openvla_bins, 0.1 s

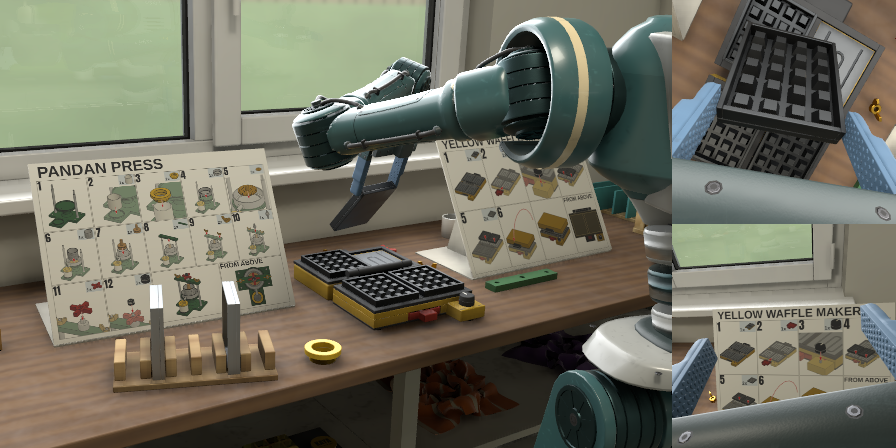R 575 -247 1493, -64 -17 75, 76 -28 58, 110. L 73 -74 1481, -26 85 46, 70 -17 70, 92. Base. Camera 563, 3 -96 -29

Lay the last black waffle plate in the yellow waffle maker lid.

128 128 128 128 128 128 255 135 133 141 130 136 139 194 128 128 128
